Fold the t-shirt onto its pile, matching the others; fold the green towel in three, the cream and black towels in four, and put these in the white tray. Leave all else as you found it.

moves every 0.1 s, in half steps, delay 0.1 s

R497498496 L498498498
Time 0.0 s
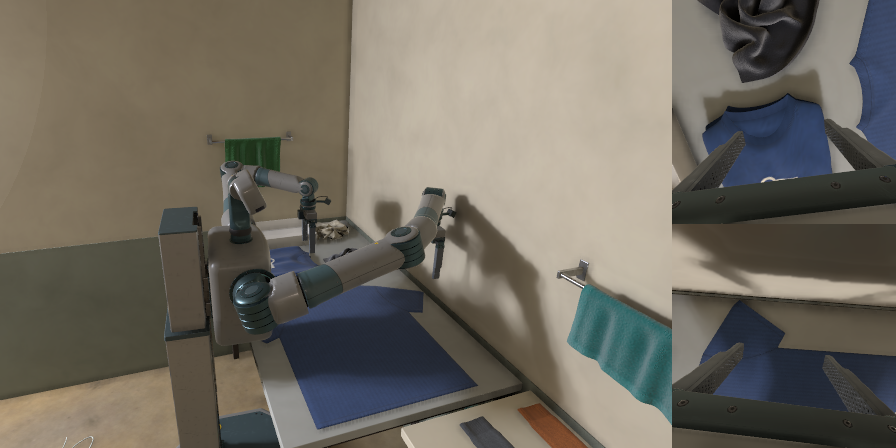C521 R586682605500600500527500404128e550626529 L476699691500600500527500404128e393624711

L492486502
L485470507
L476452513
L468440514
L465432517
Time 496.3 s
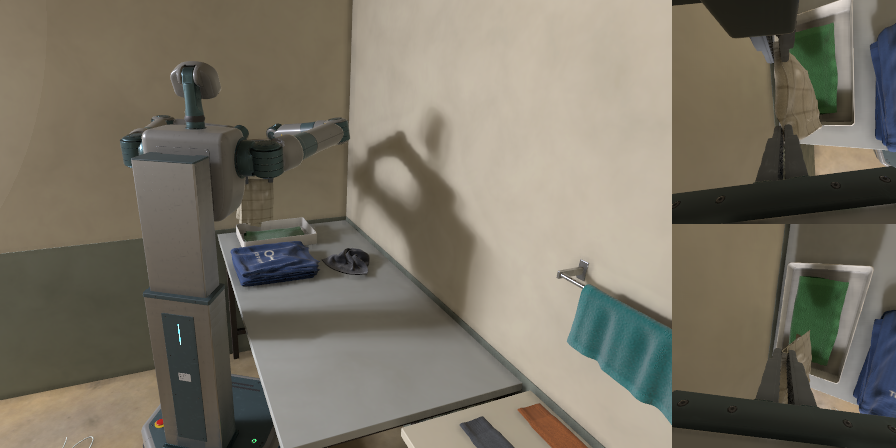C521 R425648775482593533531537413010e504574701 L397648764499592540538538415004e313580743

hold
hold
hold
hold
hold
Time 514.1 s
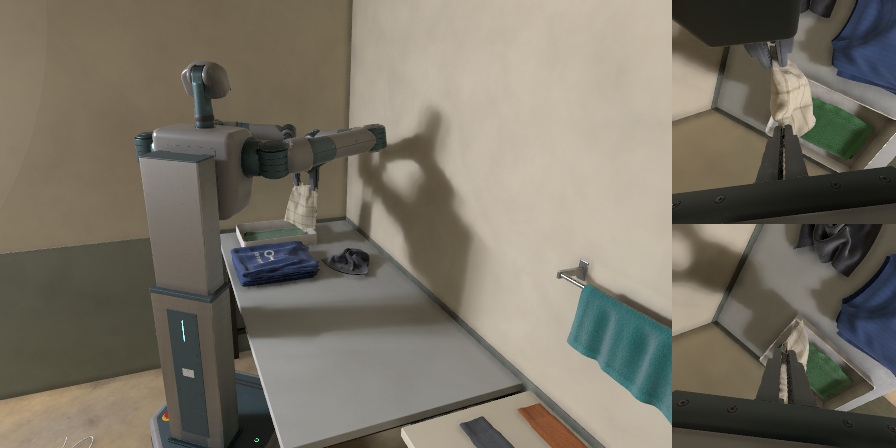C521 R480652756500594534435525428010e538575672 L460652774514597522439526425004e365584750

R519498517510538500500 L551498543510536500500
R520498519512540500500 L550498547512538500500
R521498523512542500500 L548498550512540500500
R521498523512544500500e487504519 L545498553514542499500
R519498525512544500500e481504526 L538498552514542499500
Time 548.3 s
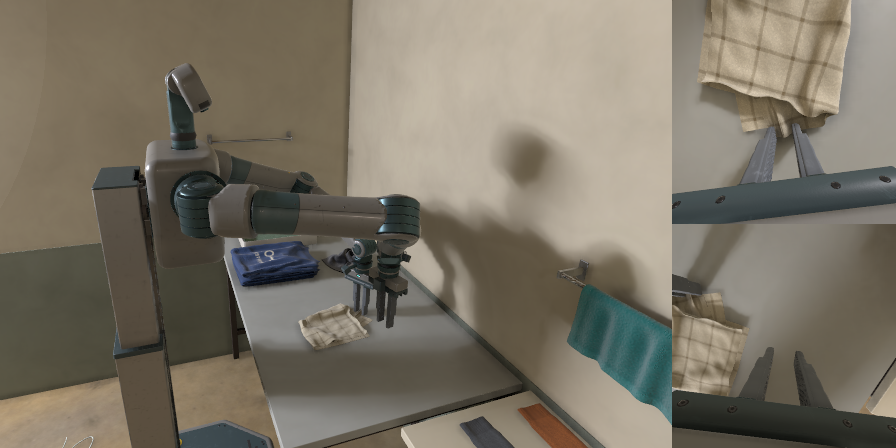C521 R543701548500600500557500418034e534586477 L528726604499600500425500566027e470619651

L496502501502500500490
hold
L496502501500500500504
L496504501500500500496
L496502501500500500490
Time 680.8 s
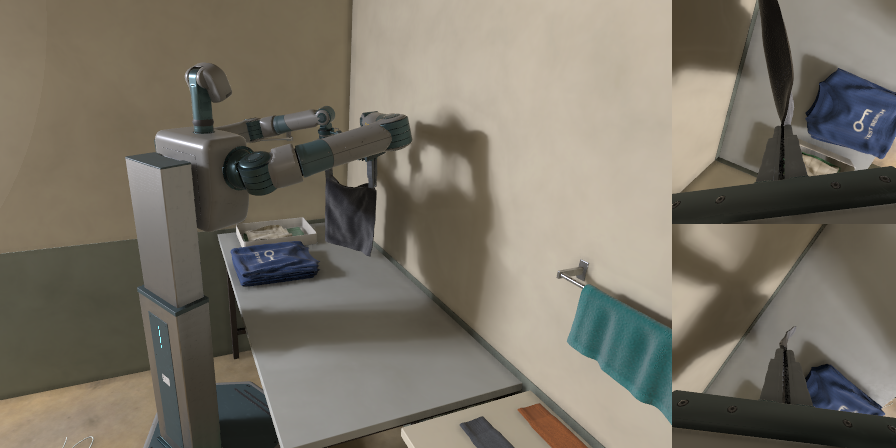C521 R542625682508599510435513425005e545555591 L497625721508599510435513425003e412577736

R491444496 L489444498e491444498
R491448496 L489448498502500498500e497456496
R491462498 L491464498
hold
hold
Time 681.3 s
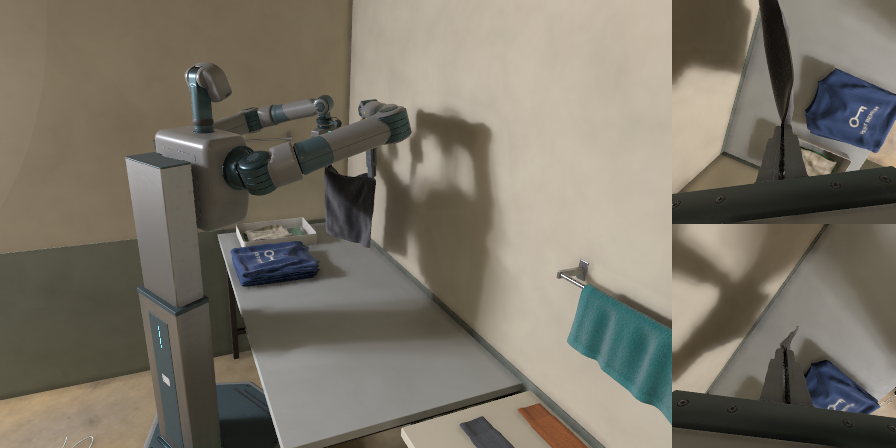C521 R541615682509599510435514425005e544550590 L496615720509599511435514426003e410569736

hold
hold
hold
hold
hold
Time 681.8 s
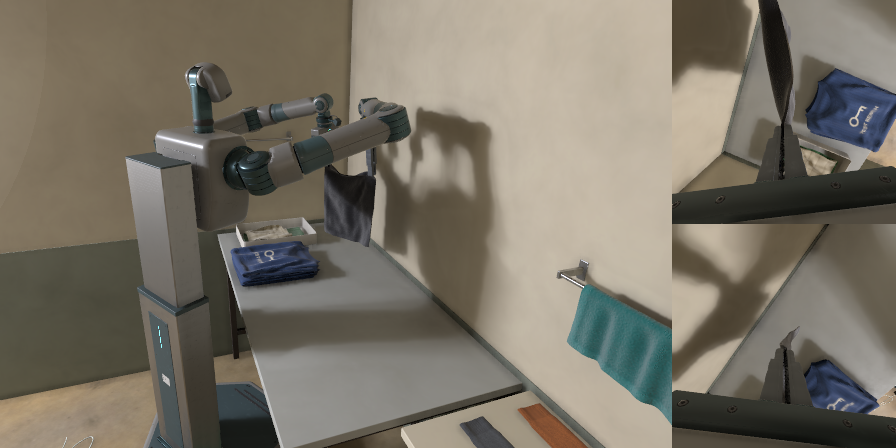C521 R541615682509599510435514425005e544550590 L496615720509599511435514426003e410569736

L496498499
hold
hold
hold
hold
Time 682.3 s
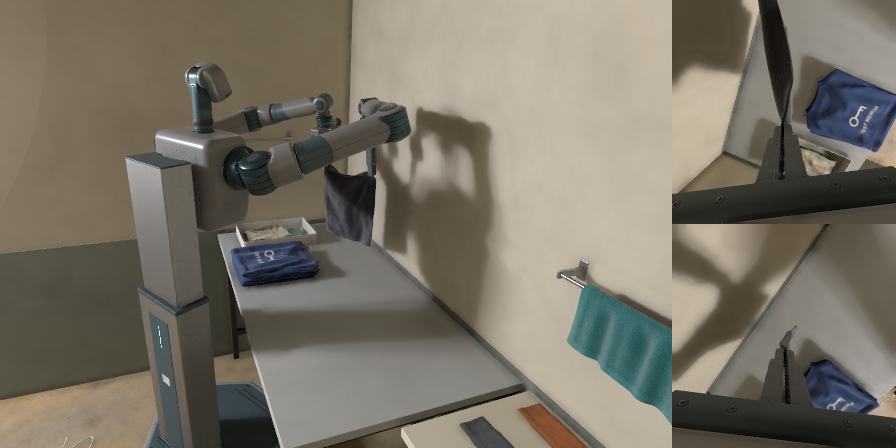C521 R541615682509599510435514425005e544550590 L496615720509599511435514426003e410569736

hold
hold
hold
hold
hold
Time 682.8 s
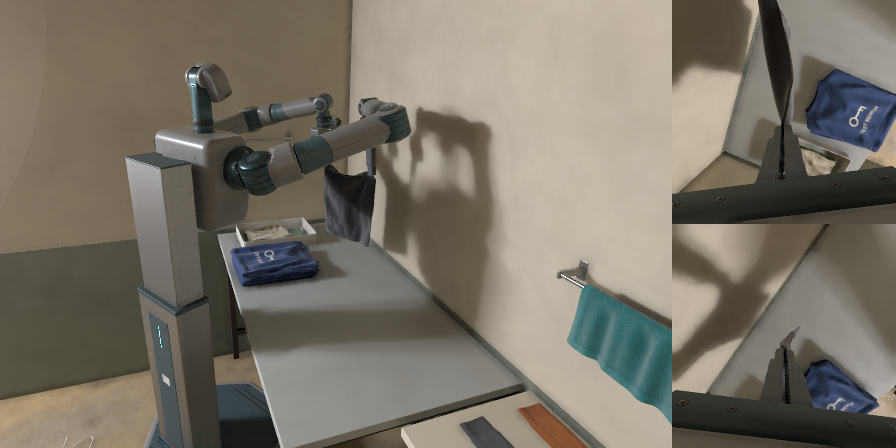C521 R541615682509599510435514425005e544550590 L496615720509599511435514426003e410569736

hold
hold
hold
hold
hold
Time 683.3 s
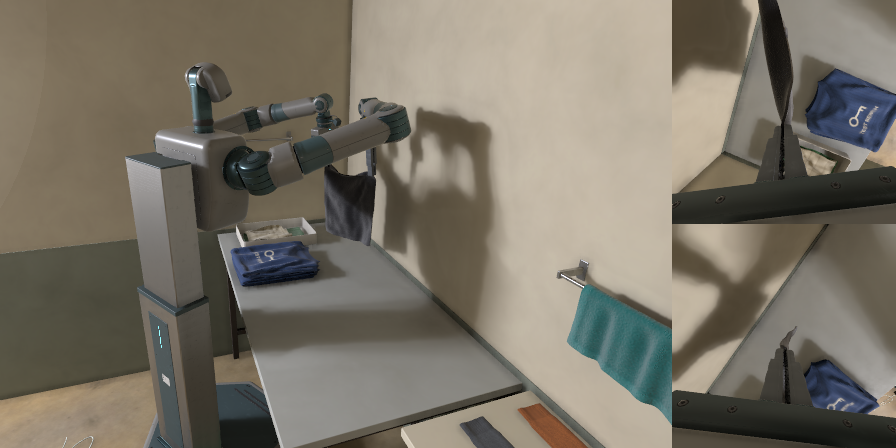C521 R541615682509599510435514425005e544550590 L496615720509599511435514426003e410569736

hold
hold
hold
hold
hold
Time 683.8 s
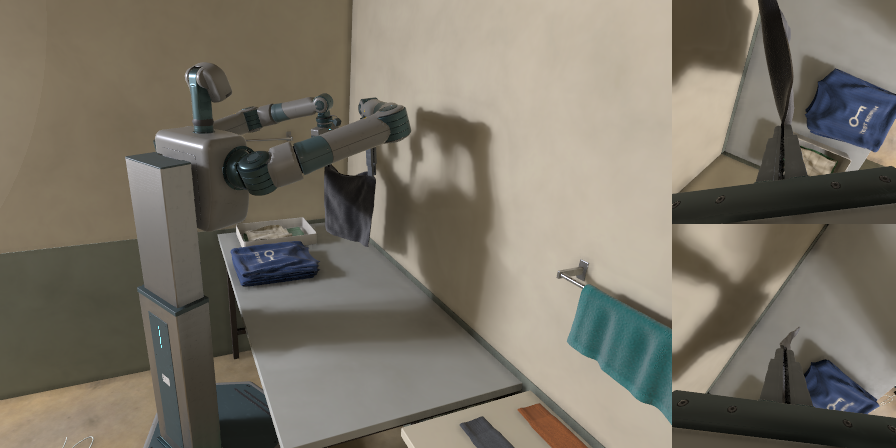C521 R541615682509599510435514425005e544550590 L496615720509599511435514426003e410569736

hold
hold
hold
hold
hold
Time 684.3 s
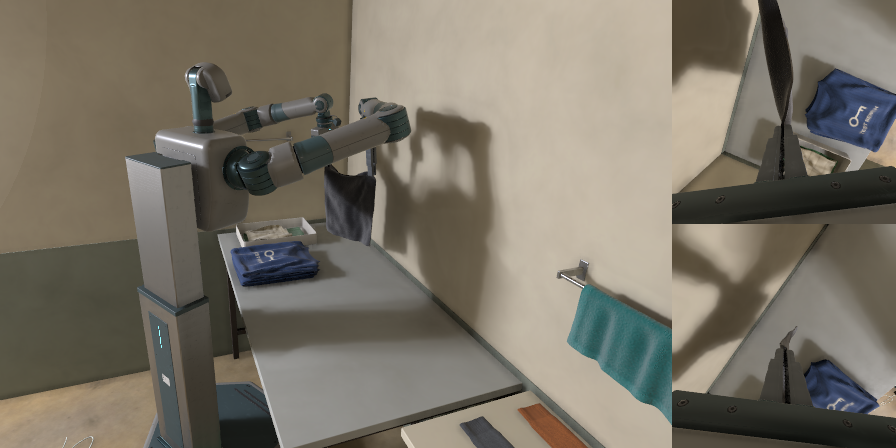C521 R541615682509599510435514425005e544550590 L496615720509599511435514426003e410569736

hold
hold
hold
hold
hold
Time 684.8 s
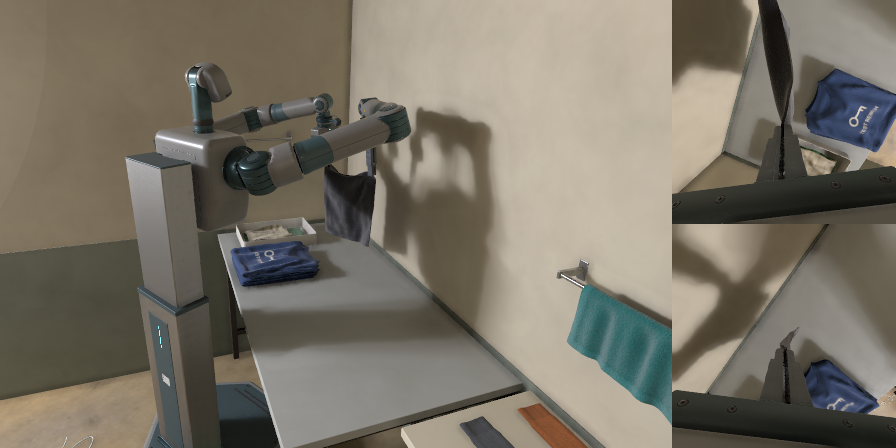C521 R541615682509599510435514425005e544550590 L496615720509599511435514426003e410569736

hold
hold
hold
hold
hold
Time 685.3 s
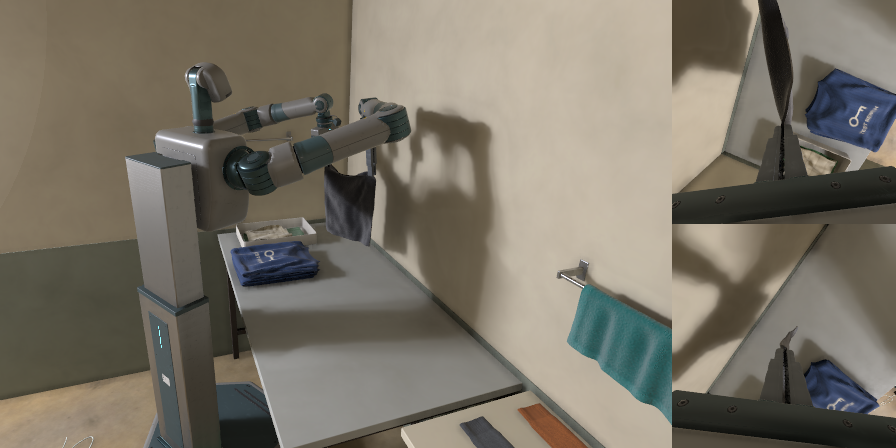C521 R541615682509599510435514425005e544550590 L496615720509599511435514426003e410569736

hold
hold
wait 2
B497499497
B488496488
R497496494502500500500 L495496497 B476493475
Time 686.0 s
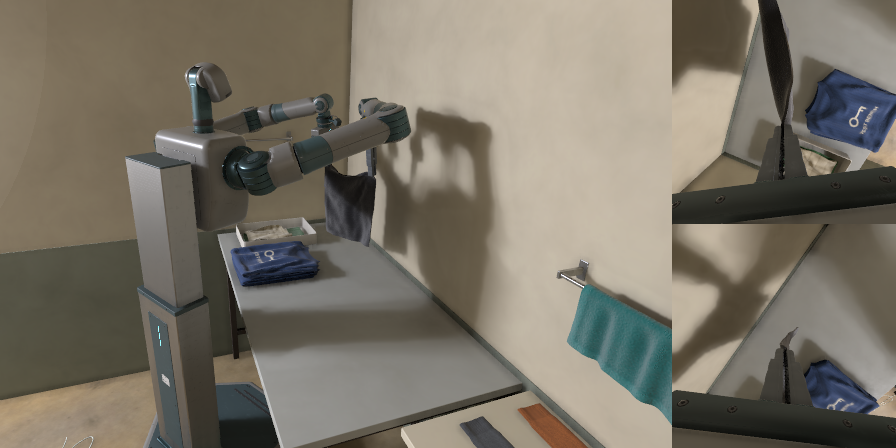C521 R541615679509599509434513426005e543550586 L497616718509599510434513426003e411569733

R495494487 B465490464
B456487454
B448485446
B442484441
B439484438
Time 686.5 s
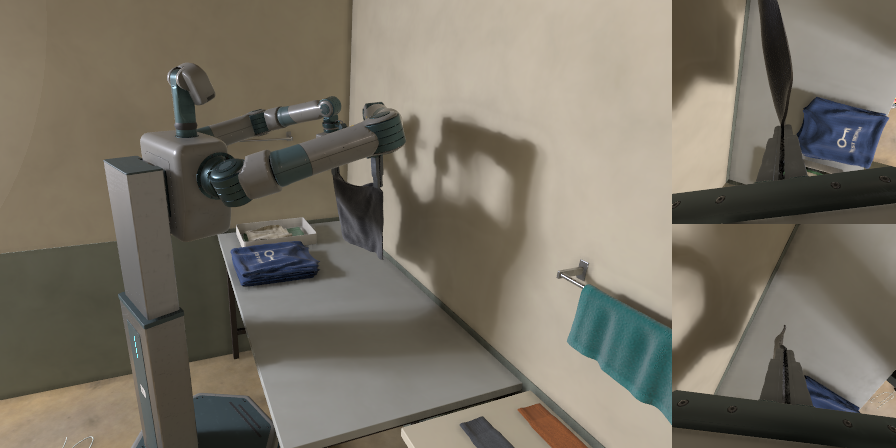C521 R542615632511599509423514438005e532549546 L505615677511599509423514438003e421568712

B439484437
B441485438
B445486442
B451487449
B460489458
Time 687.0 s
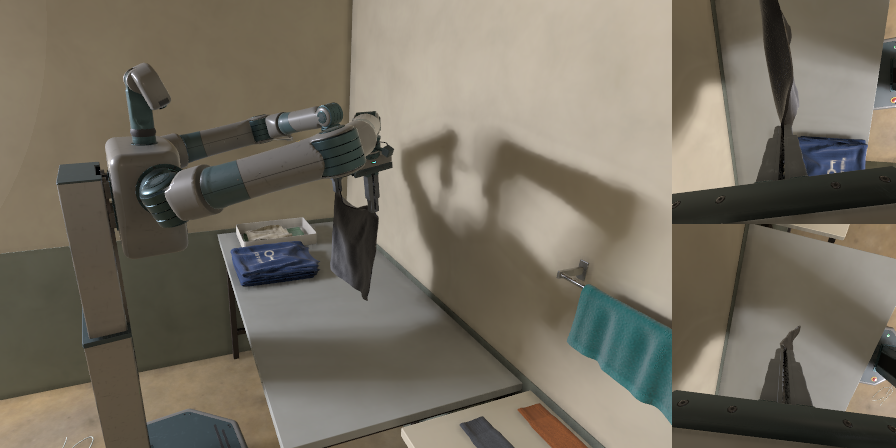C521 R530615566513599507411514457005e501550486 L505615619512599507411514457003e431568671

B470491468
B481494480
B492498492
hold
hold
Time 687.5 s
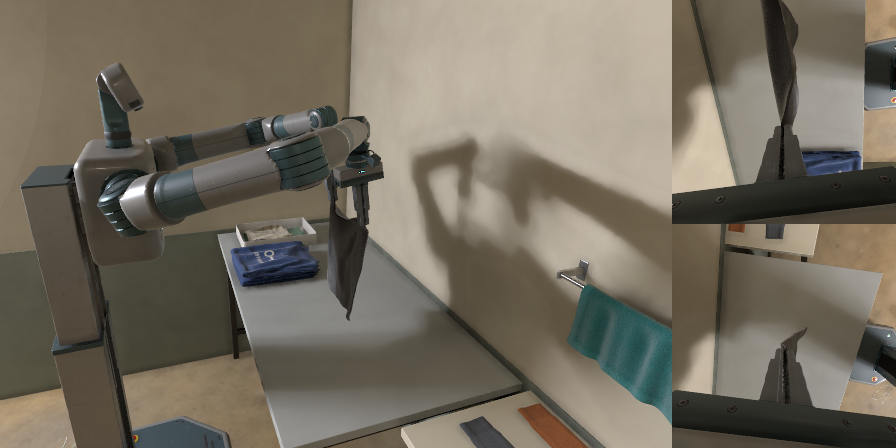C521 R522615543513599506408514464005e482550462 L501615598513599505408514465003e433569653

hold
hold
hold
hold
hold
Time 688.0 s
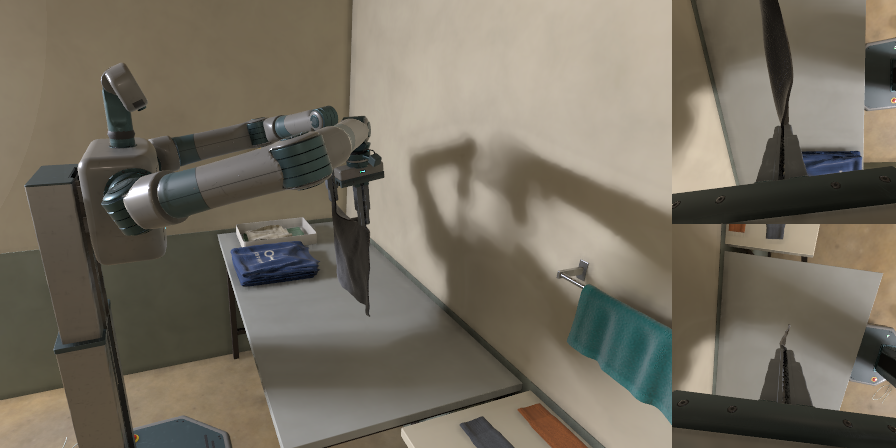C521 R523614543513599505408514464005e482550461 L501615598513599505408514465003e433568653

hold
hold
R496496501
L494496499
hold
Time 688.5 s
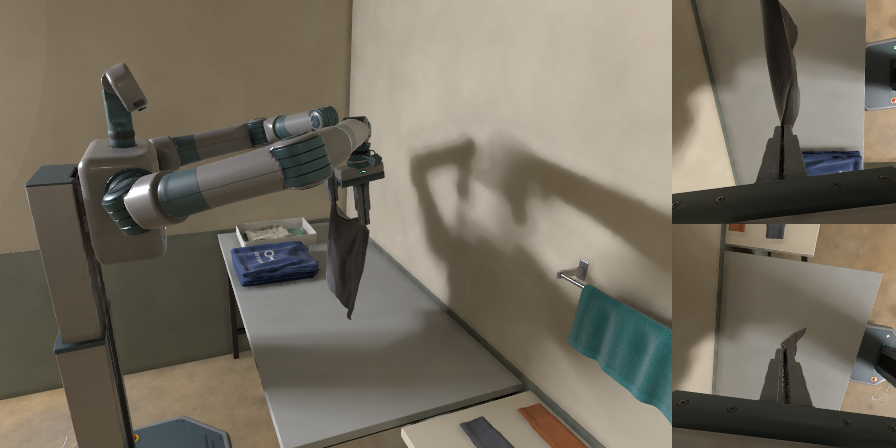C521 R523615544513599505408514464005e482550461 L502615599513599505408514465003e433569653

hold
hold
hold
hold
R496498501
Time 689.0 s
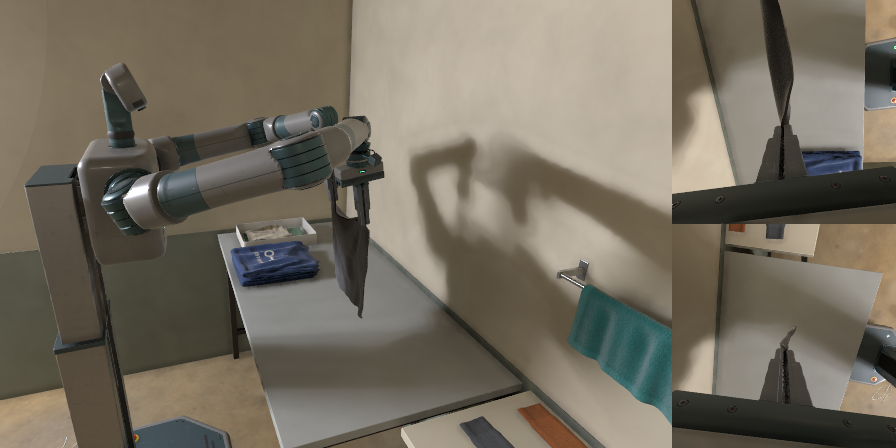C521 R523615544513599505408514464005e482550461 L501615599513599505408514465003e433568653

hold
hold
hold
hold
hold
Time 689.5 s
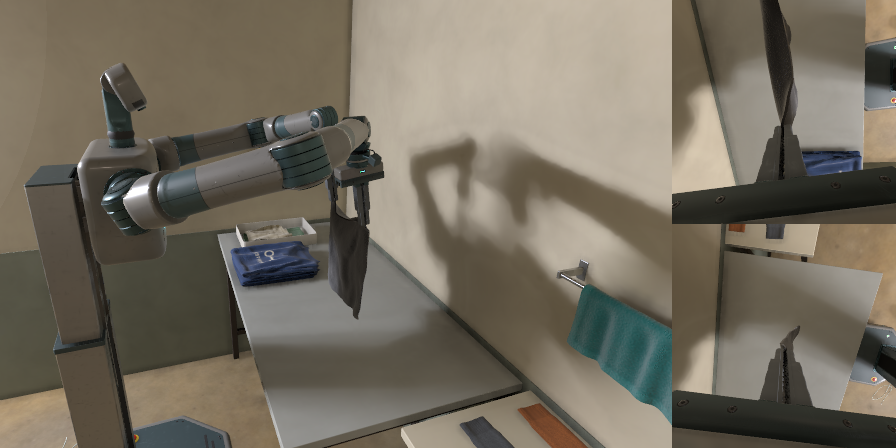C521 R523615544513599505408514464005e482550461 L501615599513599505408514465003e433568653

hold
hold
hold
hold
hold
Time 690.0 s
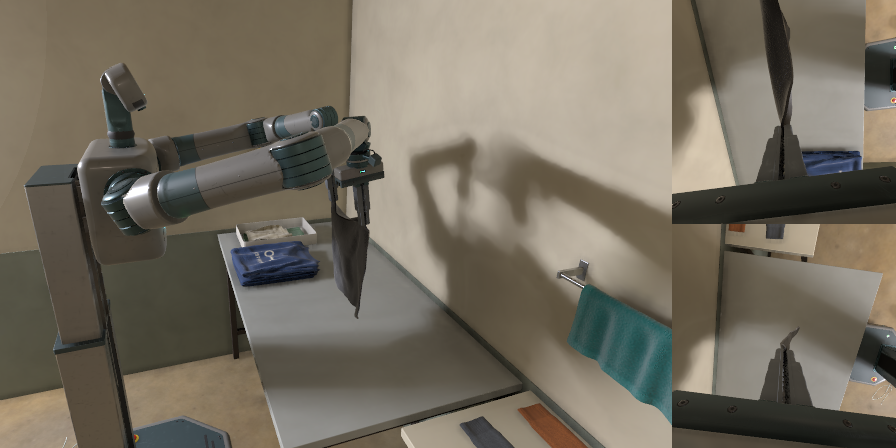C521 R523615544513599505408514464005e482550461 L501615599513599505408514465003e433568653

hold
hold
hold
hold
hold
